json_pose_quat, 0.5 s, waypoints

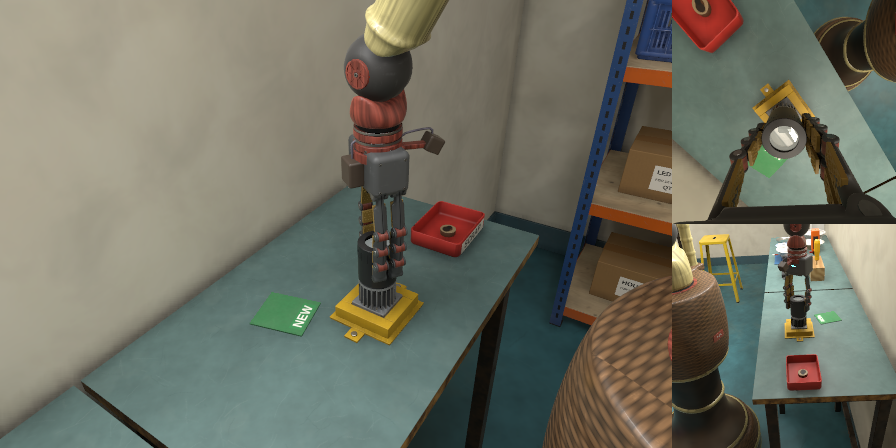R 474 144 113, 0 0 -100, -99 17 0, 58. Camera -47 497 567, 74 -41 -54, -50 -86 -4
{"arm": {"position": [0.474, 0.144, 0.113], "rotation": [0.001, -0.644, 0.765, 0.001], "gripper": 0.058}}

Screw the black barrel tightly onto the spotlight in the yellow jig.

{"arm": {"position": [0.473, 0.144, 0.113], "rotation": [0.001, -0.165, 0.986, 0.001], "gripper": 0.048}}
